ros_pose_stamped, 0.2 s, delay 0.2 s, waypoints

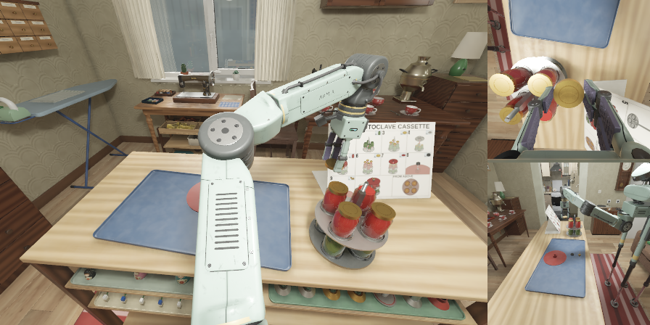R 744 -230 239, 0 1 -100, 100 3 0, 51. Base. Camera 244 6 564, 82 6 -57, 7 -100 0
pose: {position: {x: 0.7436, y: -0.2301, z: 0.2391}, orientation: {x: -0.695, y: -0.719, z: -0.001, w: 0.004}}
gripper: {position: 0.0514}
base: {forward: 0.0000, left: 0.0000, turn_left: 0.000}

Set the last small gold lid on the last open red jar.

pose: {position: {x: 0.6904, y: -0.3060, z: 0.2445}, orientation: {x: -0.693, y: -0.721, z: 0.001, w: 0.002}}
gripper: {position: 0.0421}
base: {forward: -0.0005, left: -0.0003, turn_left: 0.000}
